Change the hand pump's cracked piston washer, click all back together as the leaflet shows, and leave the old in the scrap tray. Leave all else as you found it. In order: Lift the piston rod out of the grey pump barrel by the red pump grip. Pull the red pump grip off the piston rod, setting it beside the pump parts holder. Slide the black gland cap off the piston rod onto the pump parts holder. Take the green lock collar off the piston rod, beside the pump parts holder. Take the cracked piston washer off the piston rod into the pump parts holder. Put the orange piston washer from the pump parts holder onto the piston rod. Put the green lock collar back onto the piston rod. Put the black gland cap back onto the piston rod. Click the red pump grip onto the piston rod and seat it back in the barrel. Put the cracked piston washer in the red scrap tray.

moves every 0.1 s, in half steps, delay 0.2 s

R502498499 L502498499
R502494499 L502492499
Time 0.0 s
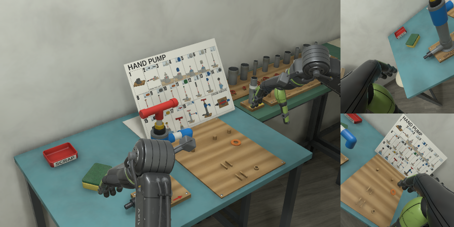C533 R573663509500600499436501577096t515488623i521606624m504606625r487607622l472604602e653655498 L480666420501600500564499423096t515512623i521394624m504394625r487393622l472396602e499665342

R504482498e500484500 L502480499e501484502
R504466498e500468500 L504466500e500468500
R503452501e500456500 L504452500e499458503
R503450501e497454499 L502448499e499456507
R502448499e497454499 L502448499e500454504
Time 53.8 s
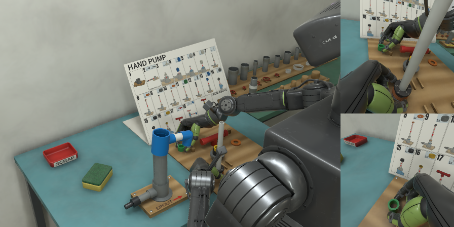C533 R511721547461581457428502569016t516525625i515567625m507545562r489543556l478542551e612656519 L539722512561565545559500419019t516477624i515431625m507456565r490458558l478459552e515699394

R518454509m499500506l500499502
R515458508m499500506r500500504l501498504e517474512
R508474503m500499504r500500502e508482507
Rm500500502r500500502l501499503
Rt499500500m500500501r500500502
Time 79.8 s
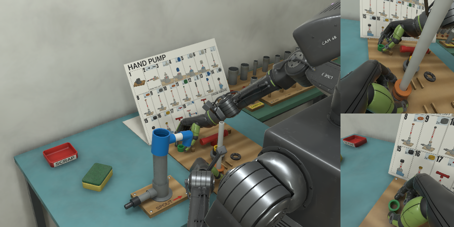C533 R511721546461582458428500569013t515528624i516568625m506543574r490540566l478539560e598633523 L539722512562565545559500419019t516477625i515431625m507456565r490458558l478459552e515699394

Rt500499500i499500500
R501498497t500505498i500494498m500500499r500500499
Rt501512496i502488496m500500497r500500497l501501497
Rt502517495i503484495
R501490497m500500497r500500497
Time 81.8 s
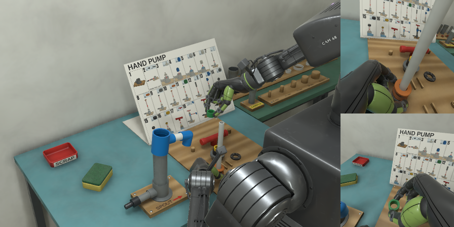C533 R537671527454582465440500580009t515530624i516565625m506545563r490543556l478542551e644595518 L539722512562565545559500419019t516477625i515431625m507456565r490458558l478459552e515699394

R533490471499500498500
R514498487
hold
hold
Lt499492498i501506499
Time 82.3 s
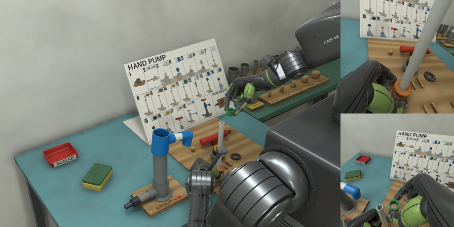C533 R547666519454582466441500581010t515530624i516565625m506545563r490543555l478542551e655599515 L539722512562565545559500419019t516477625i515431625m507456565r490458558l478459552e515699394

R493500490
R481504478501500502500e486524513
R472508469e483536519
R473508471e480534518
R478506477503500501500e483526515
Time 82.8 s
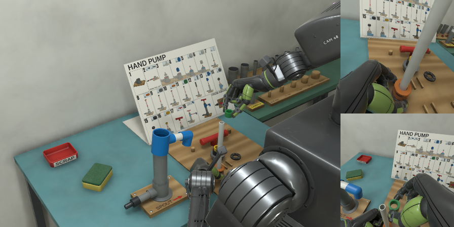C533 R544668516454582466441500580010t515530624i516565625m506545563r490543555l478542551e652603518 L539722512561565545559500419019t517477624i516431625m507456565r490458558l478459552e515699394

R488506488e491518509
R494508496e494516505
R497508499e497518504
R498506501e499516503
R496506502e502516504
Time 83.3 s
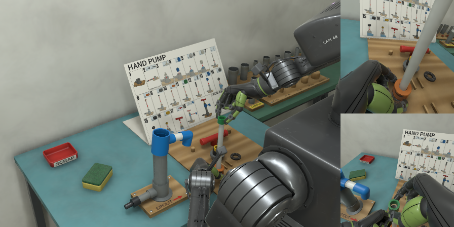C533 R540670513453582467441499580010t515530624i516565625m506545563r490543555l478542551e649608520 L539722512561565545559500419019t517477624i516431625m507456565r490458558l478459552e515699394

R497508499e502516504
R502510495e501518502
R502508495e503514501
hold
hold
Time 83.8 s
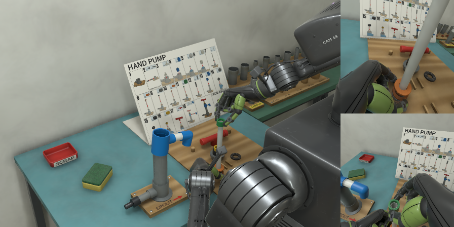C533 R540673513453582467441499580010t515530624i516565625m506545563r490543555l478542551e650612521 L539722512561565545559500419018t517476624i516431625m507456565r490458558l478459552e515699394

hold
R501514497
R501534497
R501556497
R499574498t503515496i501486496
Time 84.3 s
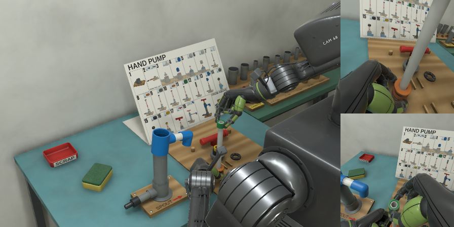C533 R540676513453582467441499580010t515530624i516565625m506545563r490543555l478542551e649615521 L539722512561565545559500419018t517476624i516431625m507456565r490458558l478459552e515699394

R499586498
R501590497e485554505
R501588497e486556502
R501582497e485552501
R501564497e492548497
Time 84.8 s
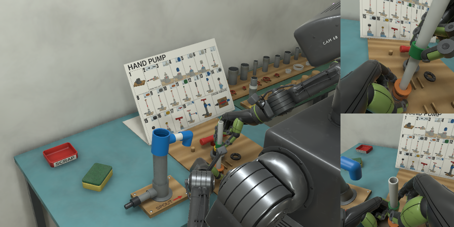C533 R540698513453582466440499580009t517531624i515565625m506545563r490543555l478542551e645629523 L539722512561565545559500419018t517476624i516431625m507456565r490458558l478459552e515699394

R502546499e494536496
R500532500
R499520498t500515495
R499510498
hold
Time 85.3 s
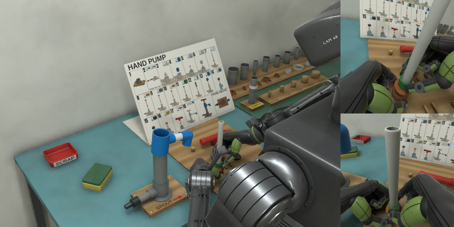C533 R540713513453582466440499580009t517530624i515565625m506545563r490543555l478542551e643638522 L539722512561565545559500419018t517476624i516430625m507456565r490458558l478459552e515699394

hold
R502500499t500512497i502489497
R502498499t500504499i501496499
R499498498t500499500i500501500
R499496498t500497500i499503500
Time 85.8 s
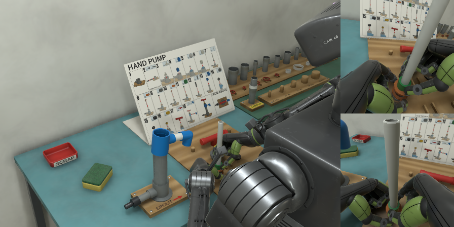C533 R540713513453582466441499580010t517530624i516564625m506545562r490543555l478542551e644638522 L539722512561565545559500419018t517476624i516430625m507456565r490458558l478459552e515699394

R502494499t500496500i499505500
R505488502t499488500i500512500m500499505r500498504l500498504
R515472508i500509500m500498507l500499503
R524458517500502500500t499493500m500498507r500498507l501498506
R528458540500506500500m500500506l501499502
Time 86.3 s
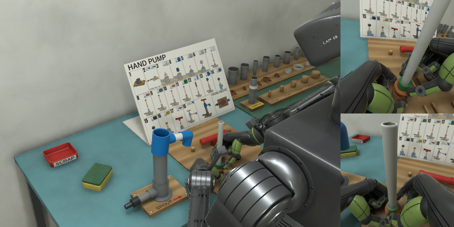C533 R542710514453582467441499580026t516519624i515575625m506544567r490542558l478540553e646636522 L539722512562565545559500419018t517476624i516430625m507456565r490458558l478459552e515699394

R528470558499512498500m500500505r500500502l500500502
R523492576499520498500r500500502l500500502e516480497
R517510583499524498500e502498499
R511514570500520500500e500504500
R507510548500514500500r500500502l500500502
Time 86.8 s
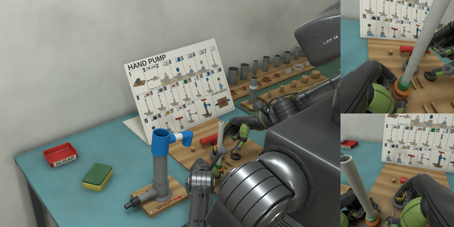C533 R548705529450582472450500587028t516517624i515576625m506543574r490541563l478540557e652630521 L539722512561565545559500419018t517476624i516430625m507456565r490458558l478459552e515699394

R504502522500508500500
R500498504
Rr500499501
hold
R498498496
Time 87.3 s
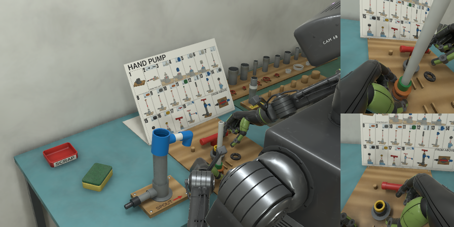C533 R550707539448582476459500591028t516517624i515576625m506543574r490540566l478540559e651631521 L539722512561565545559500419018t517476624i516430625m507456565r490458558l478459552e515699394

R489506492
R481516487 Lt500494499i500507499
R472526483
R467528482
R473524484
R484518490
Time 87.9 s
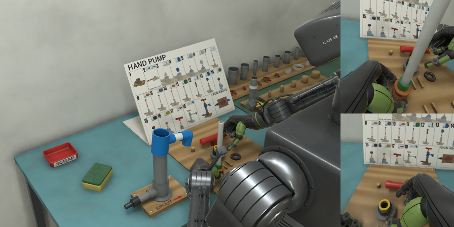C533 R545712536448582476458501591028t516517624i515576625m506543574r490540566l478540559e645636522 L539722512561565545559500419018t517476624i515430625m507456565r490458558l478459552e515699394

R493508495
hold
hold
Rt499505500i500496500
hold
Rt500505500i500496500
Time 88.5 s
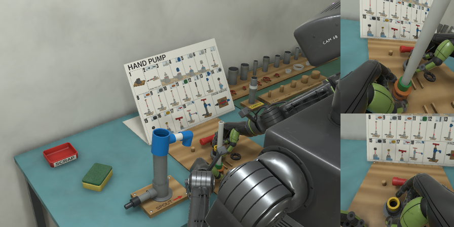C533 R542716535448582476459500591028t516517624i515576625m506543574r490540566l478540559e643638522 L539722512561565545559500419019t517476624i515430625m507456565r490458558l478459552e515699394

Rt500504500i500496500
Rt500504500
Rt500504500i500496500
Rt500501500i500496500
Rt500502500i500499500
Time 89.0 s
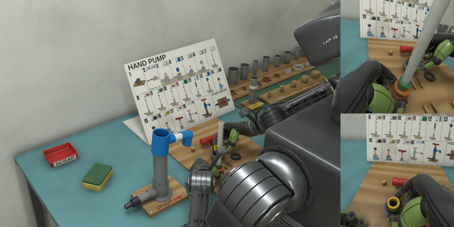C533 R542716535448582476459500591018t515524625i515571625m507543574r490540566l478540559e643638522 L539722512561565545559500419019t517476624i515430625m507456565r490458558l478459552e515699394

Rt501507499i501495499m500500498r500501498l501500499
Rt501509498i501493499m500500497r500500497l501500497
Rm500500497
R499486498t501509498i501491498m500500497r500500497
R499470498t500508498m500500497r500500497l501500498
R501454497500498500500m500500497l501500498e504462505
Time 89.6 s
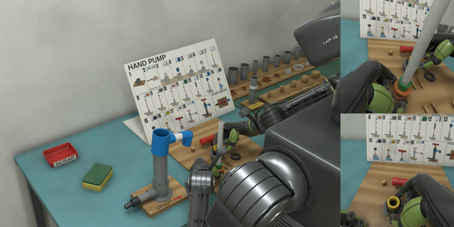C533 R542715535448582476459500591016t515526624i515570625m507543570r491540563l479540557e643638523 L539722512561565545559500419019t517476624i515430625m507456565r490458558l478459552e515699394

R501440497500494500500m500500497r500500497l500500498
R498420496500490500500t501509498m500500497l500500498
R498402496500488500500m500500497r499500497l500500498
R500392496500488500500
R502390495500488500500m500501498r500501498l500501498e523436489
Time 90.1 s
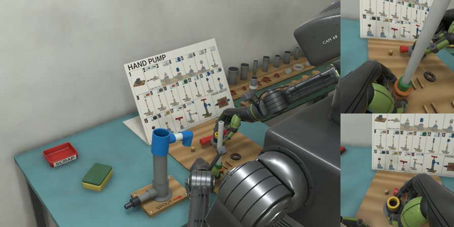C533 R542696535449582473453500588016t515525624i515569625m507543566r491540559l479540553e647624523 L539722512561565545559500419019t517476624i515430625m507456565r490458558l478459552e515699394

R504392489499486498500e531456485
R508394480499486498500e532464483
R518406463500488500500m500501499r499501499l500501499
R528422447500490500500
R530450446
